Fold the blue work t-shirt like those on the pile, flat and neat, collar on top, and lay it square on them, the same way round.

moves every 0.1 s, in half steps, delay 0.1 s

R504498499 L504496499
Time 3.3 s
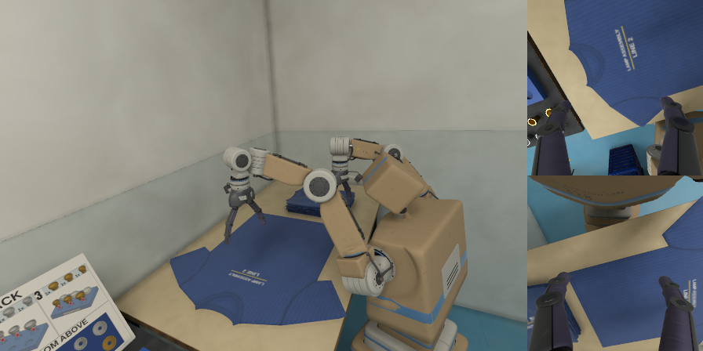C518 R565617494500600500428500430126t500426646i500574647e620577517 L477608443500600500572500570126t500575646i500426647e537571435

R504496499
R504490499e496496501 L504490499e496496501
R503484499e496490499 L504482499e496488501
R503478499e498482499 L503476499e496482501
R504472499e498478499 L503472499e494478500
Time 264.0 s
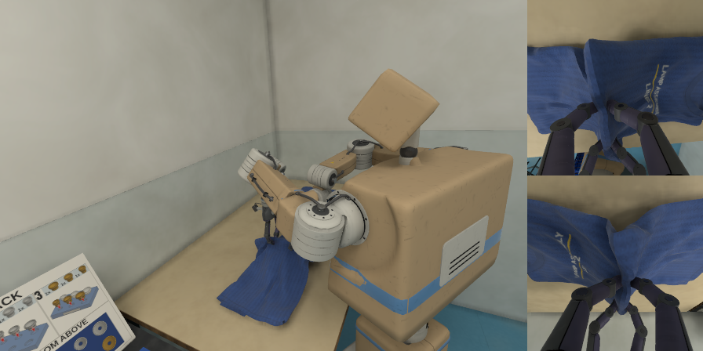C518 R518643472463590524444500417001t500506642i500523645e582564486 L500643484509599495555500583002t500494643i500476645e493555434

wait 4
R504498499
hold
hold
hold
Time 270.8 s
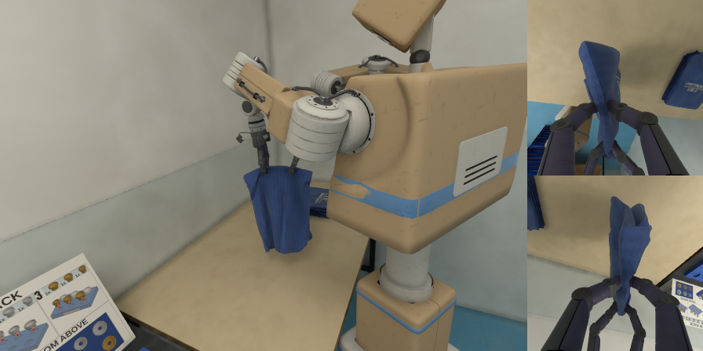C518 R520572486461590518480511403001t500506642i500523645e595496493 L497572490512599508519490598001t500494643i500477645e491493428

R511486529507476498500 L506488506506476500500
R512488527507478498500 L511488506506478500500
R514488528507480498500 L511488506506478500500
R513488530507478498500 L511490506508478501500
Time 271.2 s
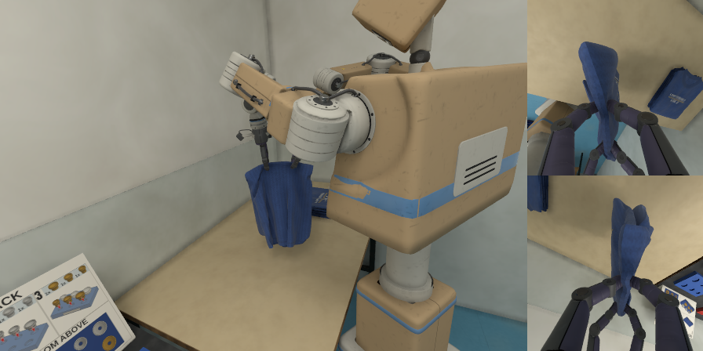C518 R522569492460590514499515401001t500506642i500523645e600495497 L498569493510598515501485599001t500494643i500477645e489493427

R512488527507478498500 L512490508509478499500
R511488529509478499500 L514490509509478499500
R511490529508478501500 L514490509508480501500
R513490530508480501500 L516490510508480503500i500529488
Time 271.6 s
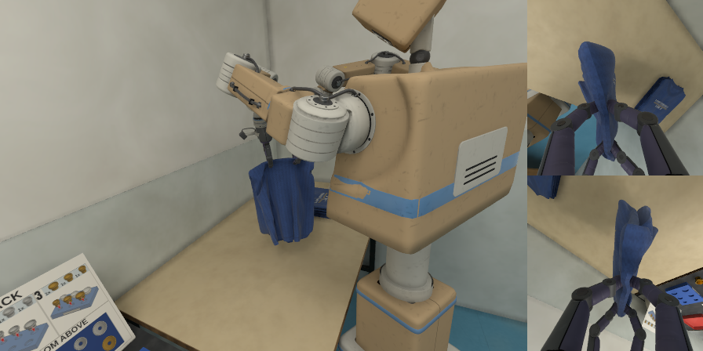C518 R524567499459590513516521403001t500506642i500523645e605494499 L500568495507597522484479596001t500494643i500477645e487493425

R513490530508480501500 L518490510508480501500
R515490531510480501500 L518490510508480501500
R513492530510480501500 L515490512509478503500
R511492529510480501500 L517490512509478503500
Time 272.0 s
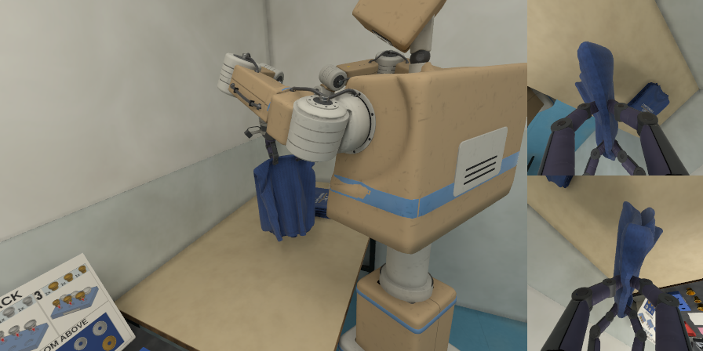C518 R526566507456589512532528410001t500506642i500523645e611493503 L504566499501595530468472591001t500495643i500477645e488493426

R512490532509480503500 L519492513509480503500
R512492532509480503500 L519494513509480503500
R512492532509480503500 L518492515511480504500
R512492532511480504500 L520492515511482504500
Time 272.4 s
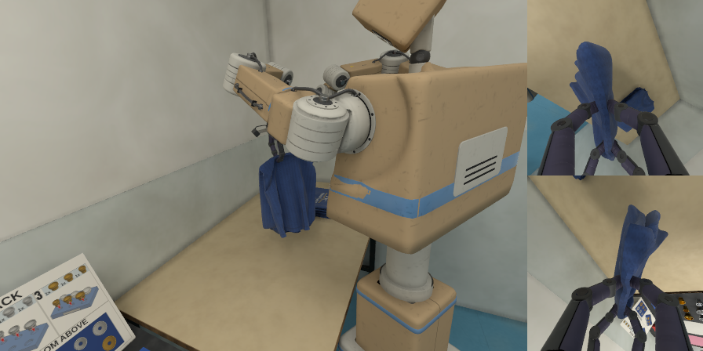C518 R528565514453587511543534417000t500506642i500523645e615493504 L507565503495593535456466583001t500495643i500477645e491493428

R512494532511482506500t500515490 L520494515509482505500
R511494529509484505500 L519496513509482505500
R512496525507484504500 L517496512509484505500
R509496522507486504500 L518496510507486504500
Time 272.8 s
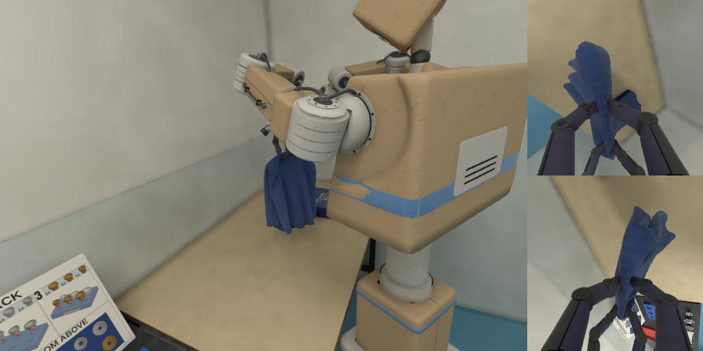C518 R530564521448585511553541426000t500506642i500523645e620494507 L511564507486590541447458574001t500495643i500477645e497493431

R507496522507488504500 L516496510507488504500
R507496517507488504500 L512496508507488504500
R506496513506490502500 L509496505505490504500
R505498510506494502500 L509498505503494503500
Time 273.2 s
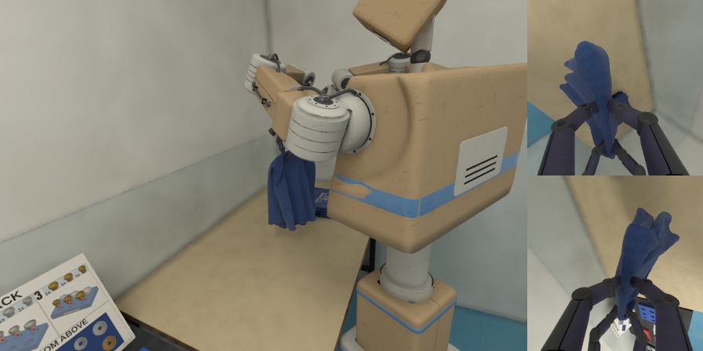C518 R532564527445583509559547434000t500506642i500523645e624495508 L514564510479587544441453566001t500495643i500477645e504494433

R504496508503494503500 L505498504504494501500
R503496503501496503500 L504498499504496501500
R501496503502498501500 L503496497
L501496496502498501500
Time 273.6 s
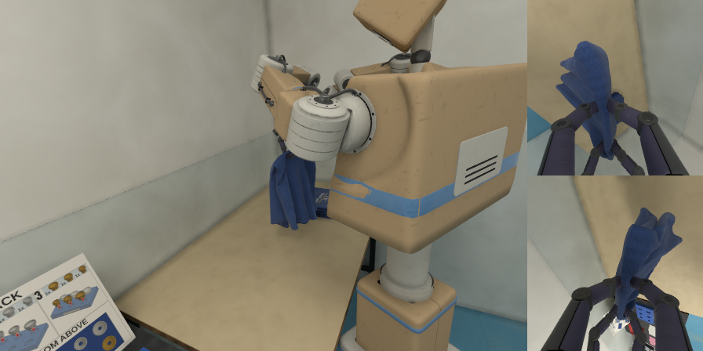C518 R533564529443582509561549438000t500506642i500523645e626496509 L515564512475586545439450562001t500495643i500477645e507495435

hold
R501498496
hold
hold
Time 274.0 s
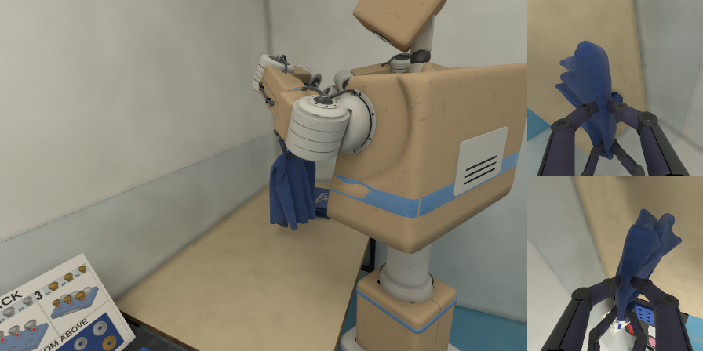C518 R533564530443582509561550438000t500506642i500523645e626496509 L516564512475586545439450561001t500495643i500477645e508495435

hold
hold
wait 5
R499496497502500501500 L497498497
R496496499503500503500 L492498497501502503500
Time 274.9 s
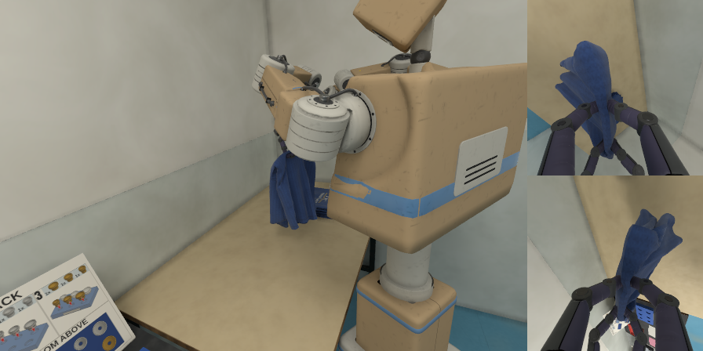C518 R533564530443581509561550439000t500506642i500523645e626496509 L516564513475586545439450561001t500495643i500477645e508495435

R491498501503502503500 L489498501503502503500
R488498504505502504500 L486496504505502504500
R484496505507504504500 L479498505507504504500
R481496506506504506500 L476498509506506506500
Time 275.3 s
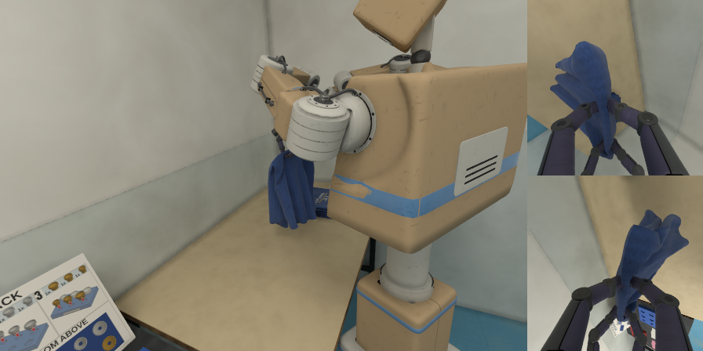C518 R530564531440579513558554439000t500506642i500523645e625497509 L513564514473583548442446561001t500495643i500477645e506495434

R478498509508506507500 L473498512508506507500
R475502512510506508500 L470500513510506508500
R470502513511506510500 L465502515512506508500
R467502516511506510500 L459502520514506509500
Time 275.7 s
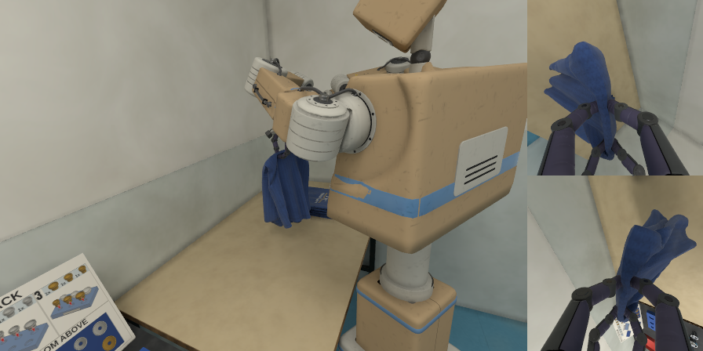C518 R524564535436574521552561441000t500506642i500523645e622500509 L506564519471578555448439559001t500495643i500477645e502497434

R465504515511508510500 L459504520512508508500
R463506515511508510500i500472488 L457506519512510508500
R463506515512508508500 L456506519514508509500
R461506516512508508500 L456506519514508509500
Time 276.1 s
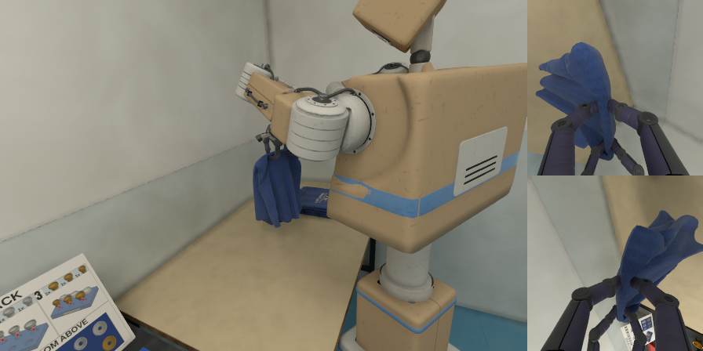C518 R517566539433569529545568443000t500506642i500523645e618503509 L498566524470572562455432557001t500495643i500477645e497499433

R459508515514508509500 L452508522512510508500
R456512517514508509500 L450510523512510508500
R453516520512508508500 L447516524514510507500
R456518519512508508500 L448518522514508507500
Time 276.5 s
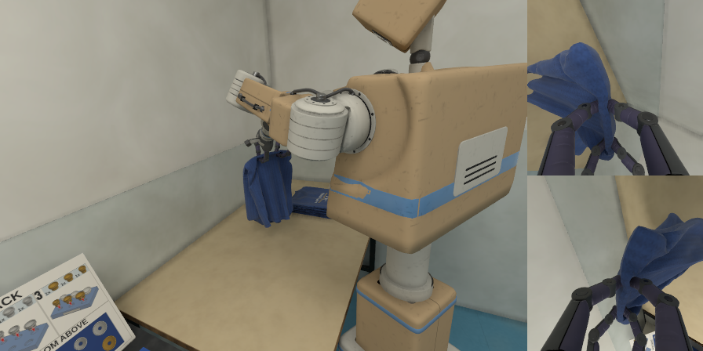C518 R507569544431561539538576447000t500506642i500523645e609508506 L488569530470565570463424554001t500495643i500477645e491503431

R461522516512506508500 L453522520513508506500
R468524512510506508500 L463522517511508506500
R482526509i500472488 L475526511
R493530502504502501500 L489530502504502501500
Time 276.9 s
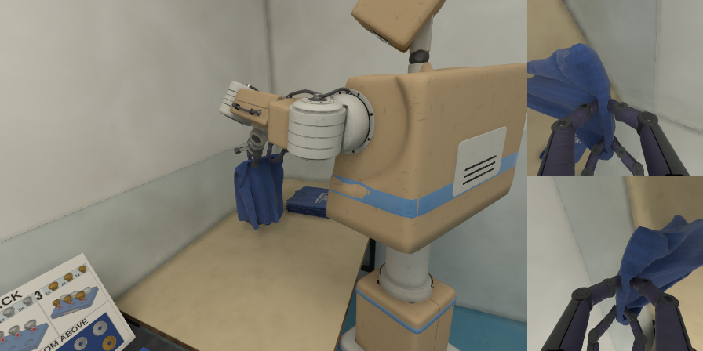C518 R498575548430555546531581451000t500506642i500523645e599518501 L477575535472558577469419549001t500495643i500477645e486511430

R501538496502502501500 L499538497
R507546492498502499500 L503546491500500500500
R514542484496500499500 L510542482496500499500
R519534475496500499500 L517532474494500498500
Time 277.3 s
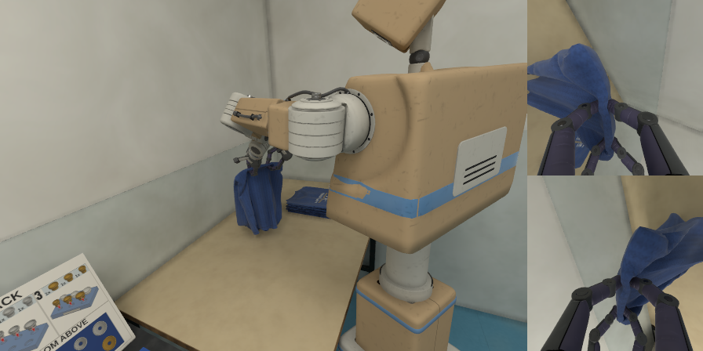C518 R498585547431556546531580450000t500506642i500523645e598524500 L478585534472558576469419550001t500495643i500477645e486517431

R524528466495500496500 L522526465495500496500
R529524459495500496500 L525524458495500496500
R527522459495500496500e512500508 L525522458495500496500
R526522460495500496500e507496504 L524520460495500496500
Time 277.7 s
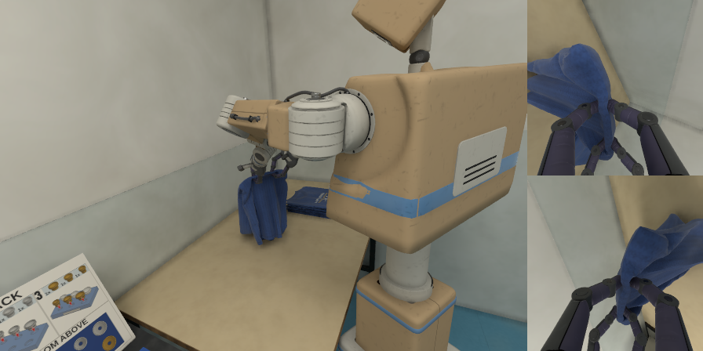C518 R503590540432558544533578447000t500506642i500523645e601525502 L482591527474561574467422553001t500495643i500477645e484517429

R526520460495500496500e509502505 L524520462494500498500
R526520460495500496500e511506506 L524522460494500498500
R526524462494500498500 L524526460494500498500
R525526464496498499500 L523526464497500497500
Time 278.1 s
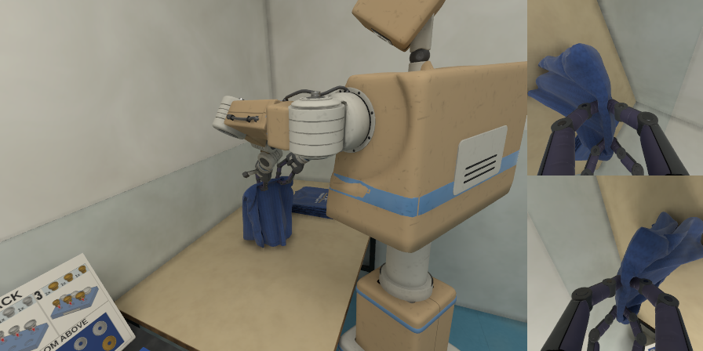C518 R508596532434562542535575444000t500506642i500523645e604524504 L487596519475565572465424555001t500495643i500477645e481518428

R525528464497498497500 L523528464497500497500
R522528465497500497500 L521528465494500498500
R522530465497500497500 L521530465
R522530465496500499500 L522530465496500499500
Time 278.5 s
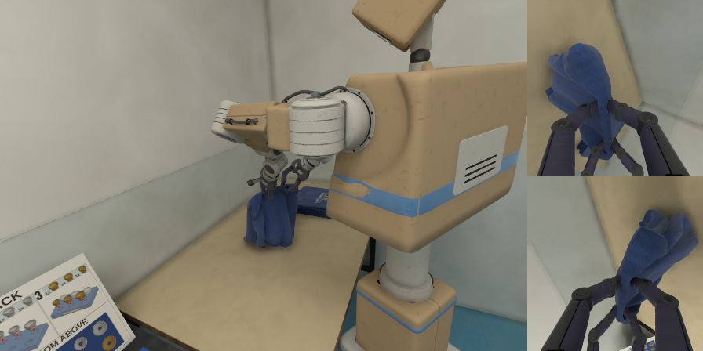C518 R512603524435564540536573442000t500506642i500523645e606527505 L492603511476567570464427558001t500495643i500477645e480520427

R522532467496500499500 L522532467497500497500
R521532469497500497500 L519532469497500497500
R519532469497500497500 L519532469496500499500
R519534469497500497500 L517534468496500499500
